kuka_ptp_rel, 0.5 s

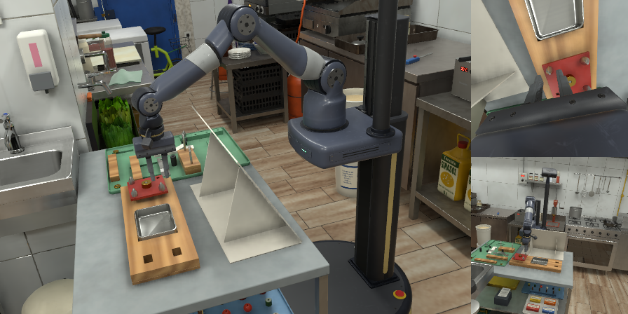R joints -11 60 54 0 66 -80, 646 118 964, 1 0 -100, 100 2 1, 30. Torso joints 585. Base. Camera 713 1295 1556, -22 -87 -43, -95 28 -8

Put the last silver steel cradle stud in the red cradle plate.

PTP_REL {A1 4.87, A2 -8.60, A3 5.23, A4 0.00, A5 3.46, A6 -4.85}
GRIP(39.6)
